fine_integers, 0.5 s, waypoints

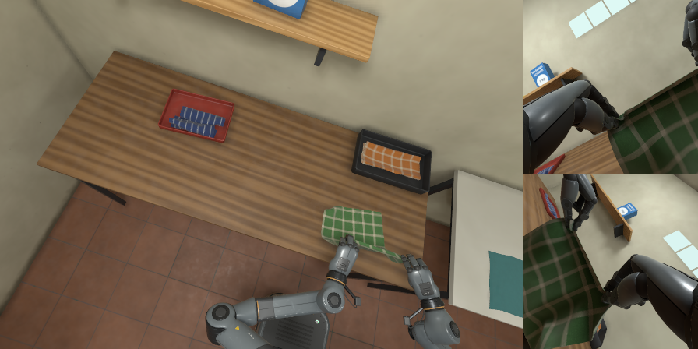R 496 -97 237, 73 2 -68, 52 63 57, 0, tips 18 38 125, 24 53 126, 6 48 125, -14 43 57. L 496 110 220, 71 -17 -68, -69 -2 -72, 0, tips 17 -39 125, 24 -52 125, 6 -51 125, -14 -42 56. Base. Camera 291 490 1146, 35 0 -94, 30 -95 11
49631,-9678,23716,10123,21452,4624,0,1831,3768,12502,2397,5289,12566,560,4777,12475,-1353,4260,5663,49600,11034,22027,-17458,18427,-9266,0,1716,-3857,12484,2390,-5211,12544,560,-5064,12487,-1352,-4244,5650,0,0,0

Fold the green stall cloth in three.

46779,-9688,20974,10678,20372,5357,0,1782,5432,11938,2295,4162,12151,560,4241,12191,-1330,4180,5719,47553,11311,19622,-17488,18361,-9255,0,1836,-5380,11996,2284,-4288,12221,560,-4573,12233,-1329,-4168,5690,0,0,-3
